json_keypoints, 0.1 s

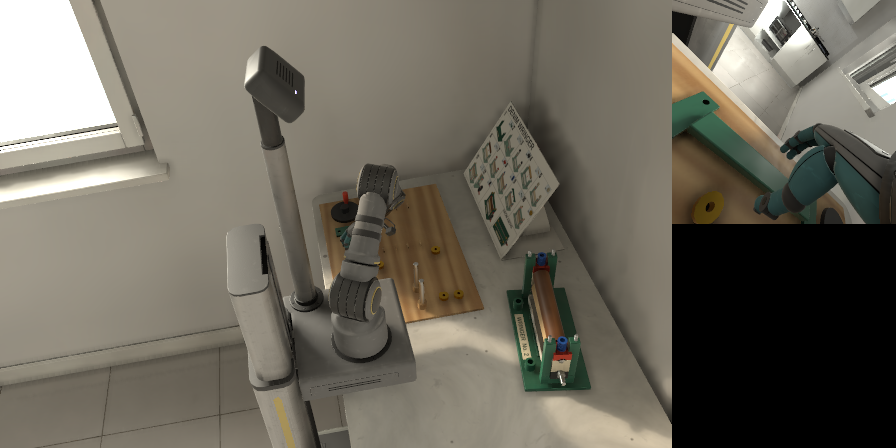R 112 403 820, 2 7 -100, -99 13 -1, 60, tips 13 3 104, 17 75 106, 3 75 105. Base. Camera 13 -1085 2283, 2 74 -67, 98 -13 -12
{"arm": {"points": [109.6, 394.1, 940.1, 151.4, 397.8, 820.8, 72.1, 408.4, 820.2], "thumb": [12.6, 2.8, 104.4], "index": [17.2, 75.3, 105.6], "middle": [3.2, 75.4, 105.5]}, "base": [0.0, 0.0, 0.000]}

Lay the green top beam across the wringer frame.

{"arm": {"points": [91.7, 410.8, 918.3, 132.5, 411.2, 798.6, 52.4, 410.9, 798.1], "thumb": [12.7, 2.9, 104.4], "index": [17.2, 75.5, 105.6], "middle": [3.2, 75.3, 105.5]}, "base": [-0.1, 0.0, 0.000]}
